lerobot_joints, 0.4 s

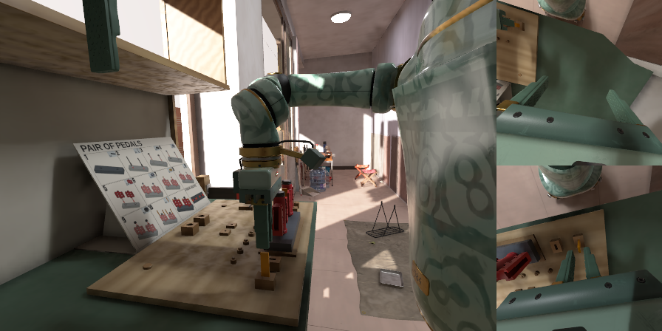R joints 106 16 -103 115 118 -92 127, 381 -18 900, 0 0 -100, 2 100 0, 18. L joints 136 51 -99 101 163 -131 99, 460 268 1141, 0 0 -100, 0 100 0, 110. Torso joints 269. Base. Camera 299 397 1078, 24 -96 -13, -97 -24 -5
{"right_j1.pos": 106.5, "right_j2.pos": 16.2, "right_j3.pos": -103.2, "right_j4.pos": 115.2, "right_j5.pos": 117.6, "right_j6.pos": -91.9, "right_j7.pos": 126.8, "right_grip.pos": 17, "left_j1.pos": 135.8, "left_j2.pos": 51.3, "left_j3.pos": -99.2, "left_j4.pos": 101.2, "left_j5.pos": 162.7, "left_j6.pos": -130.6, "left_j7.pos": 98.6, "left_grip.pos": 100, "t1.pos": 268.9, "forward.pos": 0.0, "left.pos": 0.0, "turn_left.pos": 0.0}

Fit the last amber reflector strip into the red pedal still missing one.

{"right_j1.pos": 104.7, "right_j2.pos": 16.0, "right_j3.pos": -104.1, "right_j4.pos": 114.8, "right_j5.pos": 115.1, "right_j6.pos": -91.0, "right_j7.pos": 126.6, "right_grip.pos": 17, "left_j1.pos": 135.8, "left_j2.pos": 51.3, "left_j3.pos": -99.2, "left_j4.pos": 101.2, "left_j5.pos": 162.7, "left_j6.pos": -130.6, "left_j7.pos": 98.6, "left_grip.pos": 100, "t1.pos": 268.8, "forward.pos": 0.0, "left.pos": 0.0, "turn_left.pos": 0.0}
